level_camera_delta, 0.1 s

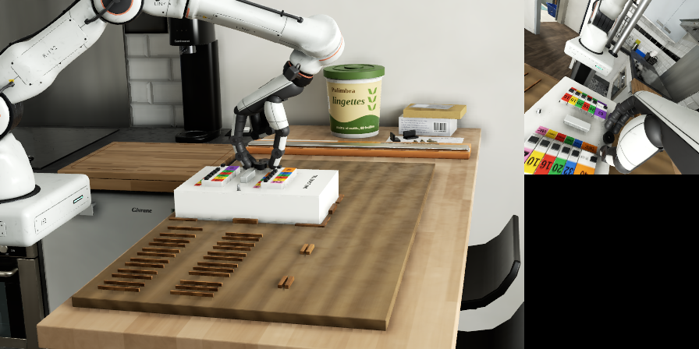R -19 443 1829, -1 100 -1, -90 0 44, 36, tips 21 38 176, 34 95 178, 9 96 177, -14 59 84, -31 57 77. Base. Camera 544, -1 25 97, 100 4 0

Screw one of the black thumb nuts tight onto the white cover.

R500500502500461500501t500500500i500501500m500500500r500500506l500500504 B500500500
